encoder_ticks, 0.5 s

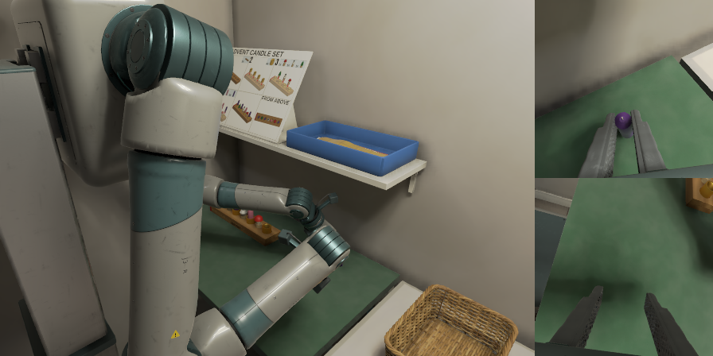R joints -20 8 11 124 40 -96 -92, 336 -214 97, 18 47 -86, 98 1 21, 59. L joints 26 -5 -59 72 -7 -61 44, 613 -158 62, 58 -20 -79, -33 -94 0, 21. Torso joints 915. Base. Camera -149 -649 705, 61 68 -41, 74 -67 0
1823,2134,2168,3464,2502,961,998,59,2339,1988,1379,2870,1972,1353,2550,21,915,0,0,2048

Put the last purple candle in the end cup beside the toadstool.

1823,2134,2167,3465,2502,960,999,59,2338,2009,1387,2958,1995,1279,2535,15,915,0,0,2048
